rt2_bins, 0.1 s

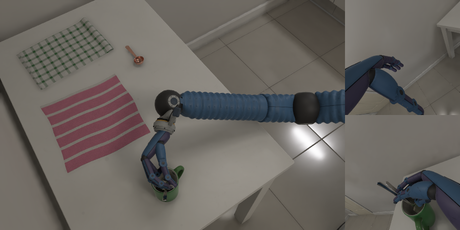R 864 -605 129, 12 96 -27, 99 -14 -7, 0, tips 14 33 144, 24 49 142, 5 44 142, -9 35 58. L 712 -30 303, 0 0 -100, -100 0 0, 116, tips 15 27 139, 23 -111 142, 6 -111 142, -10 -112 137. Camera 991 -325 994, -25 -46 -85, -84 54 -5

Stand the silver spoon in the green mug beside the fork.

0 128 128 128 128 128 128 255 128 127 128 128 128 128 128 128 128 128 128 128 128 128 128 128 128 128 0 128 128 128 128 128 128 128 128 128 128 128 128
